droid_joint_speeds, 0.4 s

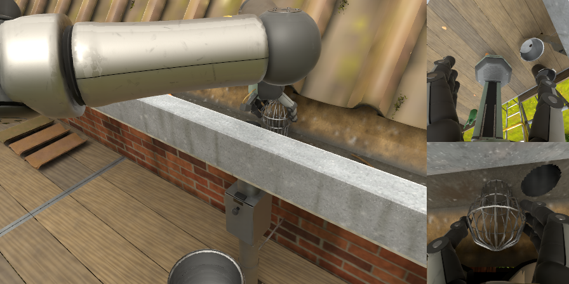R joints 56 86 -61 88 -67 -23 45, 494 -683 892, 28 -35 -89, 74 67 -3, 86, tips 0 -55 145, 23 43 147, 0 49 147, -23 48 147. L joints 130 -3 -122 77 -66 46 -102, 559 -27 1086, 0 0 -100, 0 -100 0, 126, tips 0 76 145, 23 -74 147, 0 -74 147, -23 -74 147. Torso joints 707. Camera -295 -461 1352, 82 -4 -57, -9 -99 -6

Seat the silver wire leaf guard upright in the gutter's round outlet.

[0.00, 0.03, 0.01, 0.08, -0.03, -0.01, 0.06, 0.44, 0.000, 0.000, 0.000, 0.000, 0.000, 0.000, 0.000, 0.000, 0.000, 0.000, 0.000, 0.000, 0.00, 0.00, 0.00, 0.00, 0.00, 0.00, 0.00, 0.00, 0.000, 0.000, 0.000, 0.000, 0.000, 0.000, 0.000, 0.000, 0.000, 0.000, 0.000, 0.000, 0.000]
